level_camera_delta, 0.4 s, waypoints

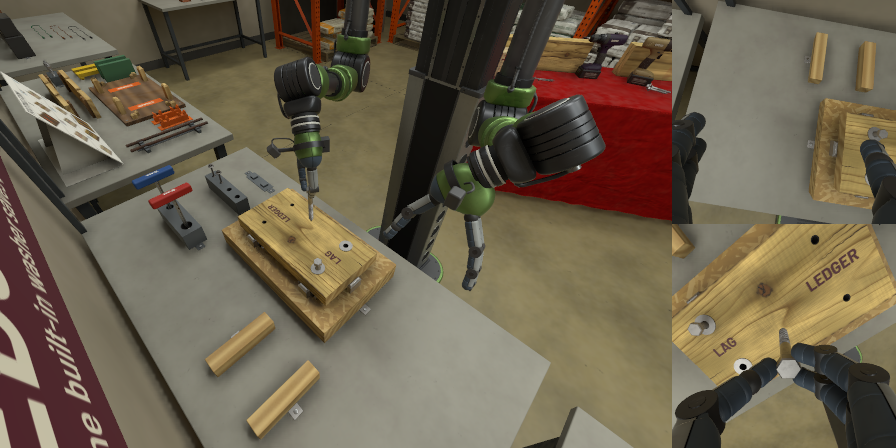R -54 471 553, -1 100 1, -27 -1 96, 11, tips 0 -13 145, 12 15 147, -12 14 146. L 159 392 301, -30 88 -36, -77 0 64, 126, tips 0 75 145, 12 -73 147, -12 -74 147. Base. Camera 1525, 1 73 68, 100 -2 0

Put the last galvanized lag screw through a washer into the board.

R593496437499503499489t500515493i500486494m500488495 L500500500t500500500i500500499m500500500 B500500500
